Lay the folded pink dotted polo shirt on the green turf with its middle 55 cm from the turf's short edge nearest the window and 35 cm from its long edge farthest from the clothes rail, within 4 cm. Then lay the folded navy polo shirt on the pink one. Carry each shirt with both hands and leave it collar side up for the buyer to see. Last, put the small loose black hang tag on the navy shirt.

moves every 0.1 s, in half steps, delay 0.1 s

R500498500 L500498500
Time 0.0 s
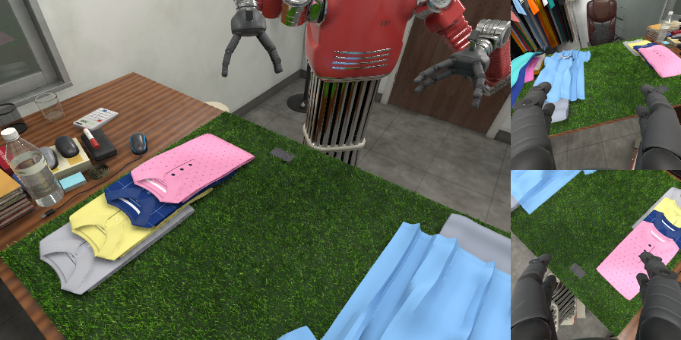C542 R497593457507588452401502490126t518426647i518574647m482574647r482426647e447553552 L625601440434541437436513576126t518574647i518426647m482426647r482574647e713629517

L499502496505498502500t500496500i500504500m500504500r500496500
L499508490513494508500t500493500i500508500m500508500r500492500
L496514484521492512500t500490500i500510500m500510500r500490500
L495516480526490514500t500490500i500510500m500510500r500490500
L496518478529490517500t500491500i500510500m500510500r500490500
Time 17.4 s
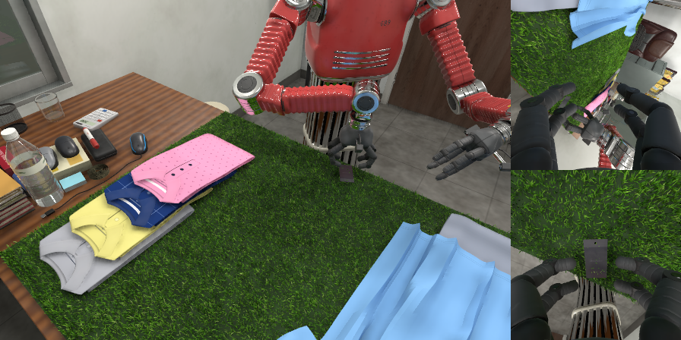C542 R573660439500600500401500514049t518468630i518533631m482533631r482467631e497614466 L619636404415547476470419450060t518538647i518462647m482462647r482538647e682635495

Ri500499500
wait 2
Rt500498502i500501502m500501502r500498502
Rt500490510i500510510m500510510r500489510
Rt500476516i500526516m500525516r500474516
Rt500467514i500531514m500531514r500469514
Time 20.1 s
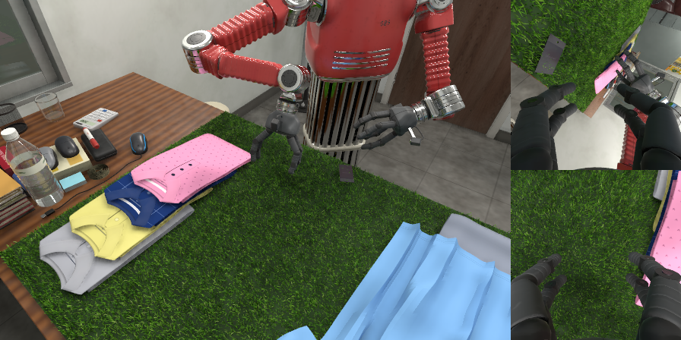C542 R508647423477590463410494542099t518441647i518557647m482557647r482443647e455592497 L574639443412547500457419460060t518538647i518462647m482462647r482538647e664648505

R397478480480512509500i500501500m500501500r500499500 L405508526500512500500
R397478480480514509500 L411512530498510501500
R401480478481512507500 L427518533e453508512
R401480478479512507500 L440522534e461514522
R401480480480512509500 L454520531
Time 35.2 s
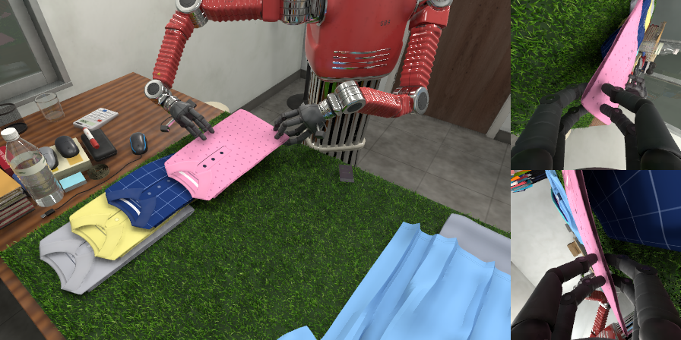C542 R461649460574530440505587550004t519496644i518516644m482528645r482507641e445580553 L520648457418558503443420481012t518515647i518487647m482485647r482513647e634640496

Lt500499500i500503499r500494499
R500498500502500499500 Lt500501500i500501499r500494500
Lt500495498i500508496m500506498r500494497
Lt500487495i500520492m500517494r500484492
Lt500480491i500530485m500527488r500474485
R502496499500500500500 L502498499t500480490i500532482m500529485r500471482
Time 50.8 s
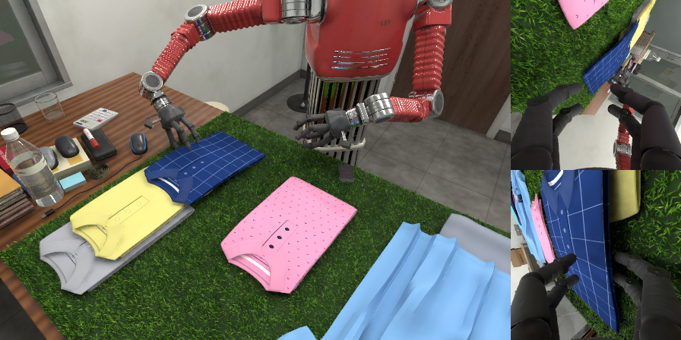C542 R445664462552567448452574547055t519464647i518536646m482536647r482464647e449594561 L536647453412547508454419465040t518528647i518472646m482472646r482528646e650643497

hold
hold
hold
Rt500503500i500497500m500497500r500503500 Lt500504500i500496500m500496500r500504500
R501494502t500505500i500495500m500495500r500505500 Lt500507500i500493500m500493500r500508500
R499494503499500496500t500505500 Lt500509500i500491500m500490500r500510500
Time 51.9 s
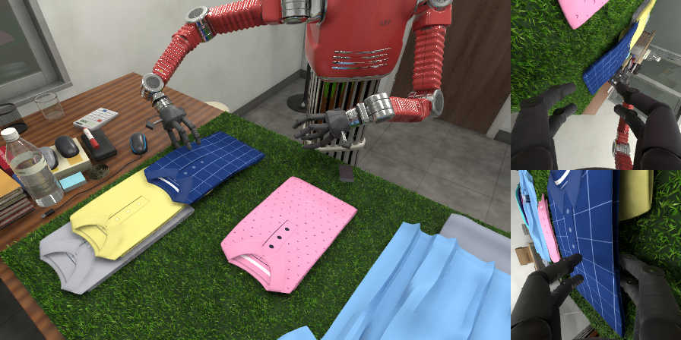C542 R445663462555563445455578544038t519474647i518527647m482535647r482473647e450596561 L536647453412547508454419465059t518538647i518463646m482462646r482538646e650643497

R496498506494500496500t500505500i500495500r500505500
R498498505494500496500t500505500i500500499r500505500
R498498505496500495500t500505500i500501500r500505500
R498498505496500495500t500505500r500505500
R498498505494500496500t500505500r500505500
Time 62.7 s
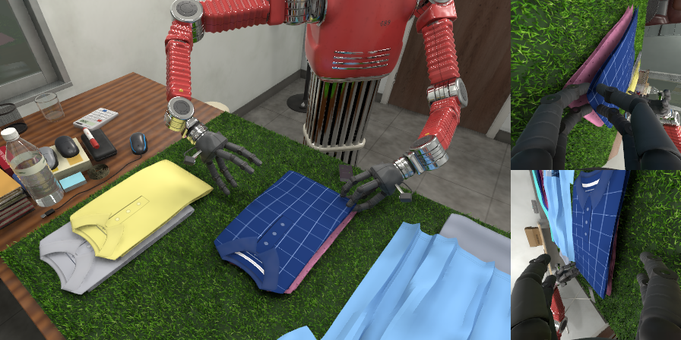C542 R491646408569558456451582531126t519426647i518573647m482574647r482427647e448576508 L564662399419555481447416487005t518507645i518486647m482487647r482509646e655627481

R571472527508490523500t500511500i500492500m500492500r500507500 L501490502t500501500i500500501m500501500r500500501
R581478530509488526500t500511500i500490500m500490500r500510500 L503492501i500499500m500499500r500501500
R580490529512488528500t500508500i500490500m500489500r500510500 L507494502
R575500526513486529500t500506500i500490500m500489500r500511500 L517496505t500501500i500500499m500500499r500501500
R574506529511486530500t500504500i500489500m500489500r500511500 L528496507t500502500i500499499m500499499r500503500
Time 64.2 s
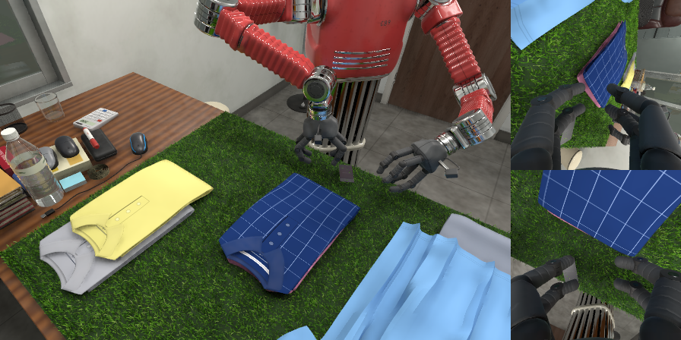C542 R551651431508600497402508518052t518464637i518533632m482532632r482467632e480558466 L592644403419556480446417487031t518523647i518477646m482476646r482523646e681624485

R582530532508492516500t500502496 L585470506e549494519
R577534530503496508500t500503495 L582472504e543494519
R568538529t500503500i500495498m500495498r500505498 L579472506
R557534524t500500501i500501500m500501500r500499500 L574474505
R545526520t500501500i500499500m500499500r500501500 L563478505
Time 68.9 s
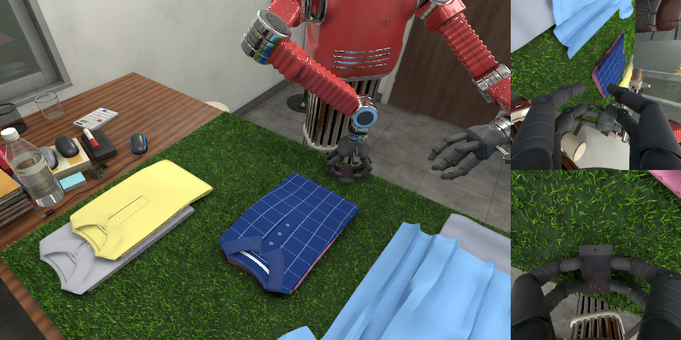C542 R573674439500600500401500515037t518474630i518526630m482526630r482474630e506570452 L619635405419556481446417487030t518523647i518477646m482477646r482523646e696620491

Rm500491497
R501502502t500501500
R500498500
hold
hold
hold
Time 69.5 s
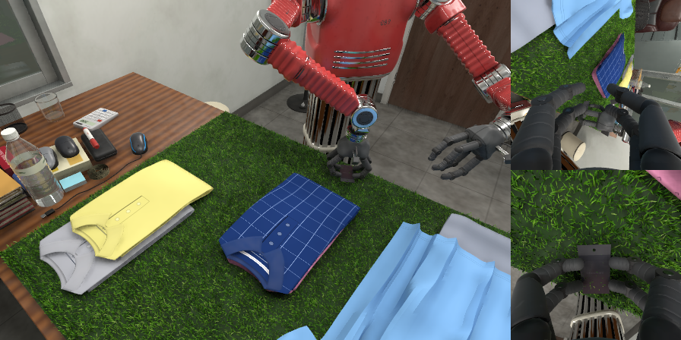C542 R573674439500600500401500515031t518478629i518525630m482525630r482473631e506570452 L619635405419556481446417487030t518523647i518477646m482477646r482523646e696620491

hold
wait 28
R501498502
R501496502t500498500i500496498m500495498r500507497
R501494502t500494502i500502500m500501500r500501499
Rt500491502i500507501m500506501r500496500
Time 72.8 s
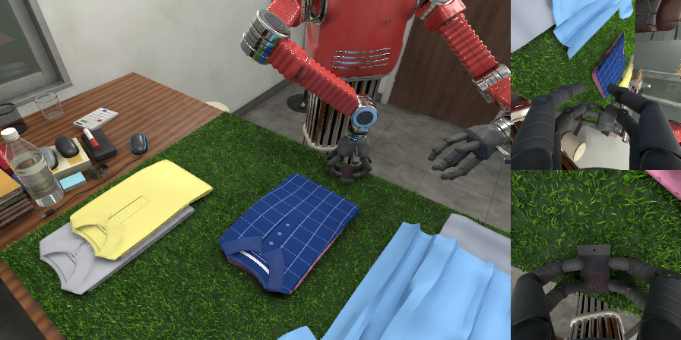C542 R573674439500600500401500515033t518475629i518525630m482525630r482473631e506570452 L619635405419556481446417487030t518523647i518477646m482477646r482523646e696620491

Ri500508501m500508501r500495500
hold
Rm500503500
Ri500501500
hold
R501502502501500502500
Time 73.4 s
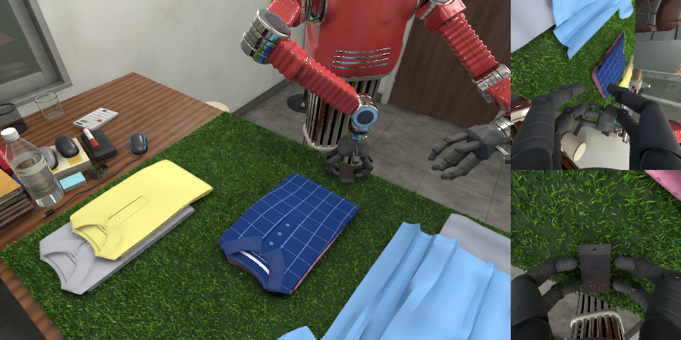C542 R573674439500600500401500515048t518468631i518532630m482532631r482468631e506569452 L619635405419556481446417487030t518523647i518477646m482477646r482523646e696620491

R501508502
R501510502501500502500
hold
Rt500499501i500499501
R499506503m500499501r500498502
hold
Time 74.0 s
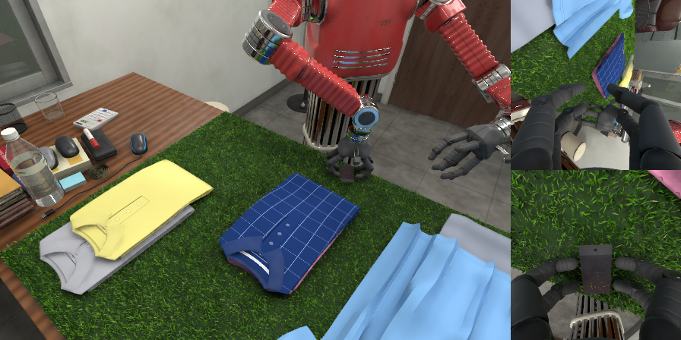C542 R574674439499600501401499515048t518468630i518532630m482532630r482469630e507570452 L619635405419556481446417487030t518523647i518477646m482477646r482523646e696620491

hold
Ri500499501
Rr500498502
Rt500498501
Rm500499501r500497502
Rt500500501i500497501m500498501r500500502
Rt500504500i500495500m500495500r500504501
R499506503
R499506503i500495500m500495500r500505500
Rt500505500i500495500m500495500r500505500
Ri500495500m500495500
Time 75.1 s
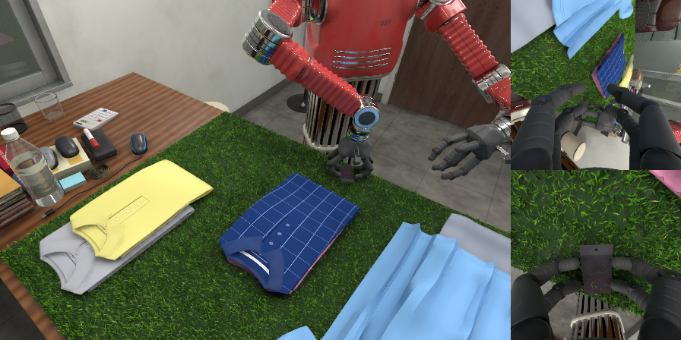C542 R574674439499600501401499515040t518472630i518528630m482528631r482471630e507570452 L619635405419556481446417487030t518523647i518477646m482477646r482523646e696620491

Ri500495500m500495500r500505500
Rt500498500i500500501m500499500
Rr500500501
Rt500501500i500496499m500496499r500503499
R499506503t500504499i500493498m500493498r500507498
Rt500505498i500491496m500490496r500509497
hold
Ri500491497
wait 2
R499500503
R498492501
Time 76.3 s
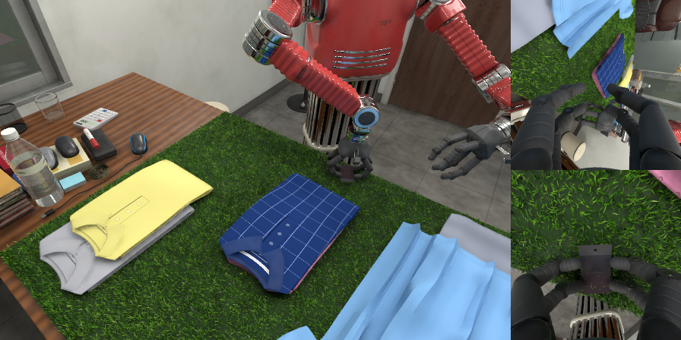C542 R574674439499600501401499515037t518473630i518526630m482526630r482474630e507570452 L619635405419556481446417487030t518523647i518477646m482477646r482523646e696620491

R498484501
R497474499
R491460493
R484444485
R480434480
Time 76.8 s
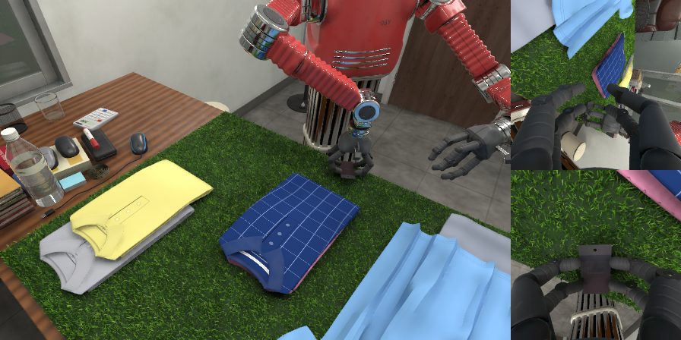C542 R572668438499600501401499515036t518473630i518526630m482526630r482474630e505567452 L619635405419556481446417487030t518523647i518477646m482477646r482523646e696620491

R476432475
R464446460
R449460442
R438480429e469494515
R432492422e474500511
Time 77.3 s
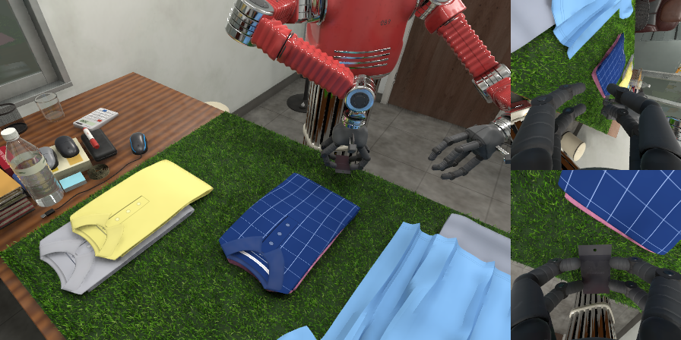C542 R560654424499600501401499515036t518473630i518526630m482526630r482474630e495560457 L619635405419556481446417487030t518523647i518477646m482477646r482523646e696620491

R431496421
R429498421497500499500
R431498421497500499500
R430500423
R433504426
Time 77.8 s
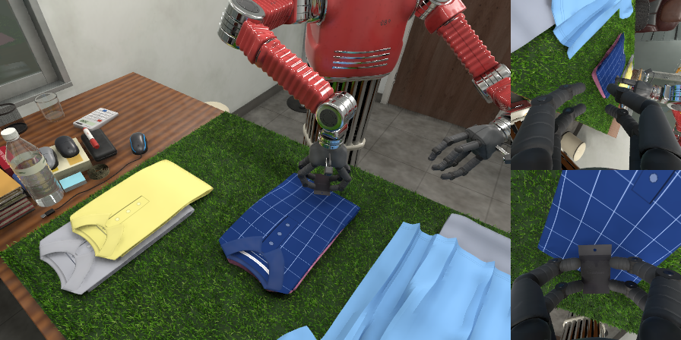C542 R542654402500600501401500515036t518473630i518526630m482526630r482474630e491564458 L619635405419556481446417487030t518523647i518477646m482477646r482523646e696620491

R439512431
R450524444
R464536460
R479532478
R490520491
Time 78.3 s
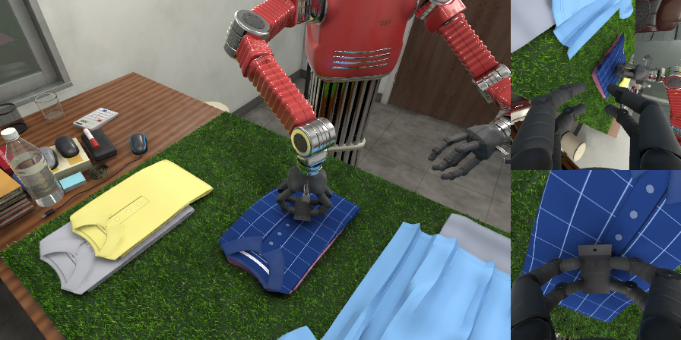C542 R530661389500600501401500515036t518473630i518526630m482526630r482474630e494571456 L619635405419556481446417487030t518523647i518477646m482477646r482523646e696620491

R497512497
R500510500
hold
R501500502m500492497r500510496
hold
hold
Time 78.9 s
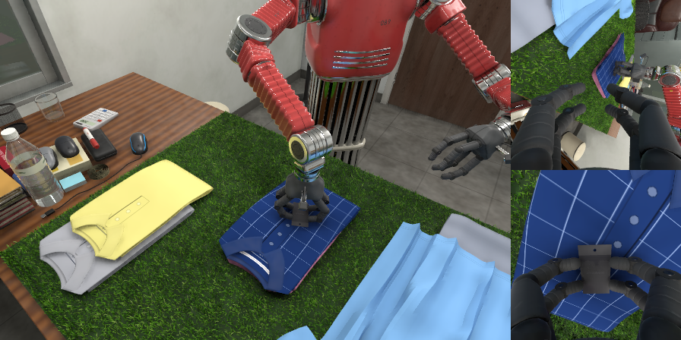C542 R529664388499600500401499515037t518473630i518526630m482526630r482474631e495574456 L619635405419556481446417487030t518523647i518477646m482477646r482523646e696620491

Rt500503499i500496499m500496499r500505498
Rt500499500i500499500m500499500r500501500
Ri500501500m500501500r500499500
hold
Rt500498500i500502500m500502500r500498500
Rt500498500i500503500m500502500r500498500
Rt500495500i500506500m500505500r500495500
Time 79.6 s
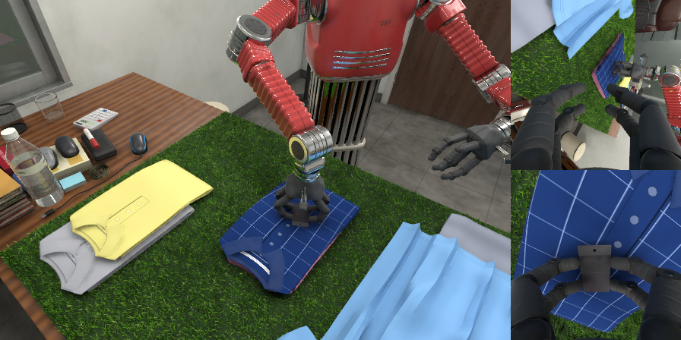C542 R529664388499600500401499515039t518471630i518527630m482527630r482472631e495574456 L619635405419556481446417487030t518523647i518477646m482477646r482523646e696620491

Ri500507500
hold
Ri500504501
hold
hold
R501482502
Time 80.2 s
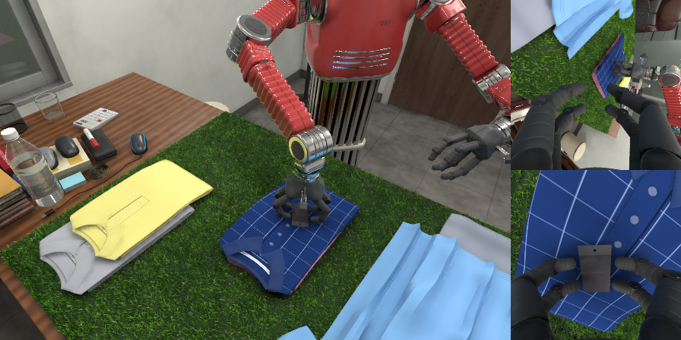C542 R529664388499600500401499515050t518467630i518533630m482531631r482468631e495574456 L619635405419556481446417487030t518523647i518477646m482477646r482523646e696620491

R501456502i500501501
R497430510497500499500t500501500i500499500e477458513
R490416525493500498500m500501500e456446524
R481422541487500500500e433442543
R472436559479500501500i500499500
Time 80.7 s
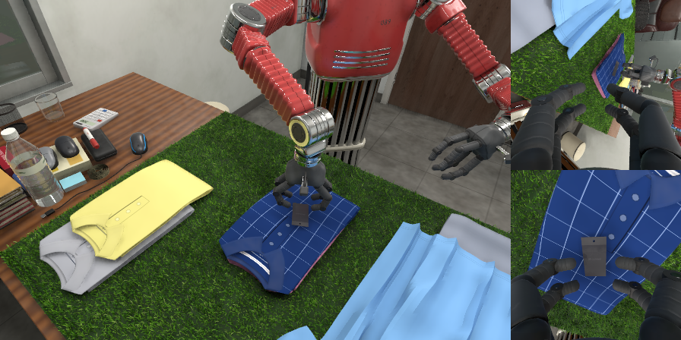C542 R528649391500600496401501515049t518468630i518533630m482532631r482468631e486562461 L619636405419556481446417487030t518523647i518477646m482477646r482523646e696621491

R472448570475500501500
R470452577475500501500
R470452581474500499500
R474458575477500500500
R479466559481500500500e442520570
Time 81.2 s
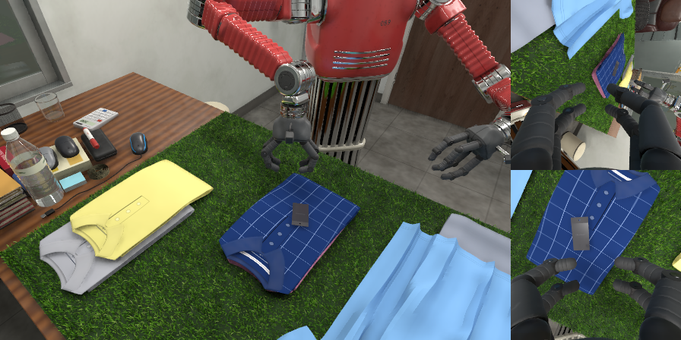C542 R520636409500596472401504515048t518468630i518532630m482532631r482468631e463558484 L619635405419556481446417487030t518523647i518477646m482477646r482523646e696621490

R488480532490500501500e467520539
hold
hold
hold
hold
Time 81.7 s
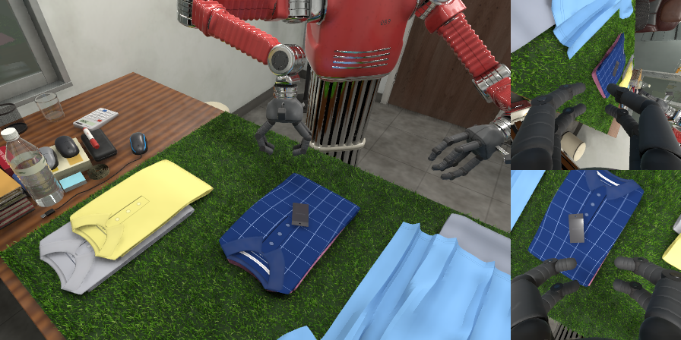C542 R518633414499594466401504515048t518468630i518532630m482532631r482468631e459560488 L619636404419556481446417487030t518523647i518477646m482477646r482523646e696620491

hold
hold
hold
hold
hold
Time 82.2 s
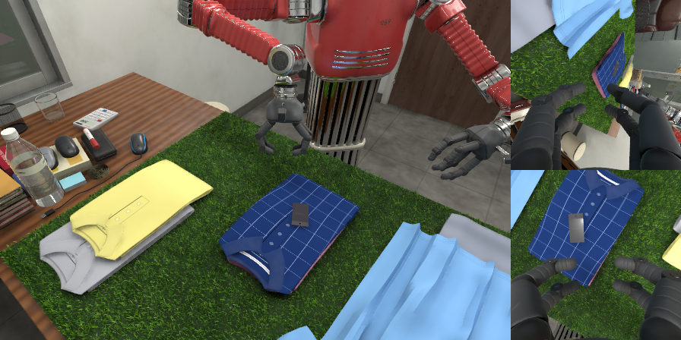C542 R518633414499594466401504515048t518468630i518532630m482532631r482468631e459560488 L619635405419556481446417487030t518523647i518477646m482477646r482523646e696620491

hold
hold
hold
hold
hold
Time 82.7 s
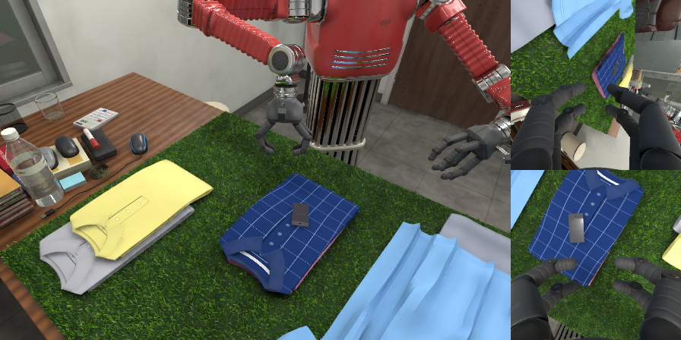C542 R518633414499594466401504515048t518468630i518532630m482532631r482468631e459560488 L619635405419556481446417487030t518523647i518477646m482477646r482523646e696620491

done
